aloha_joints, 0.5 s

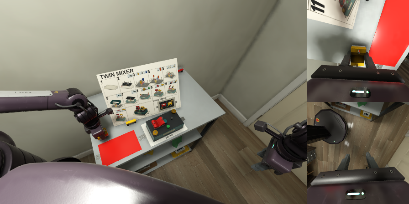R joints 115 77 -120 131 -82 0 79, 343 -301 192, 0 0 -100, 90 -44 0, 50. L joints 89 82 -127 116 -54 -16 -102, 312 367 29, 0 0 -100, -65 -76 0, 39. Torso joints 839. Base. Head 17 53. Camera 125 22 691, 57 18 -80, 30 -95 0
[1.547, 1.430, -2.221, 2.021, -0.943, -0.281, -1.784, 0.36, 2.007, 1.341, -2.101, 2.283, -1.427, 0.005, 1.373, 0.46, 0.839, 0.000, 0.000, 0.000, 0.303, 0.929]

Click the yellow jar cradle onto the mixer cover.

[1.600, 1.445, -2.160, 2.089, -1.065, -0.265, -1.710, 0.27, 2.007, 1.341, -2.101, 2.282, -1.427, 0.005, 1.372, 0.46, 0.839, 0.000, 0.000, -0.001, 0.303, 0.929]
